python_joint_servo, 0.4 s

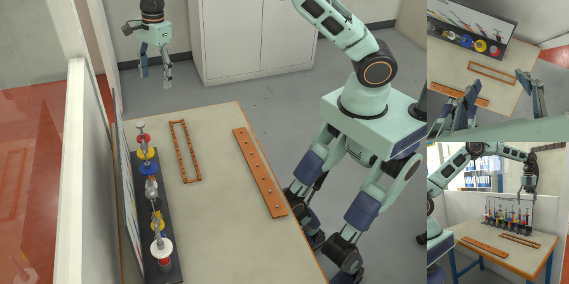R joints 38 43 -10 59 14 76 -63, 516 -412 292, 13 4 -99, 25 -97 -1, 92. Torso joints 335. Base. Camera 922 559 946, -39 -63 -67, -83 56 -4
arm.servo_j([0.668, 0.743, -0.172, 1.027, 0.247, 1.321, -1.098])
arm.gripper.move(0.092)
torso.move(0.335)
base.move(0.000, 0.000, 0.000)

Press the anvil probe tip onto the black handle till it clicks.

finish()
